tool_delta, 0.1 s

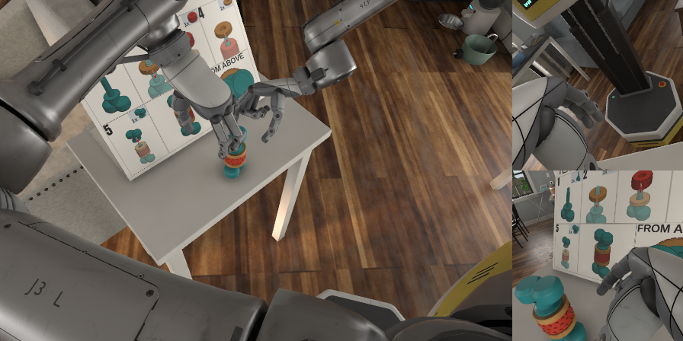R 20 613 511, -38 67 -64, -87 -1 50, 42, tips 12 10 134, 16 91 135, 7 47 80, -11 43 71. L -61 477 374, -1 100 1, -86 -1 51, 64, tips 12 -11 134, 25 -91 136, 7 -91 135, -11 -43 71. Base. Camera 691, 5 84 54, 100 -6 0

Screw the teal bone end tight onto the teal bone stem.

R499500454501500500500t500500500i500500500m500500500r500500500 L521501496501501500499t500500500i500500500m500500500r500500500 B500500500
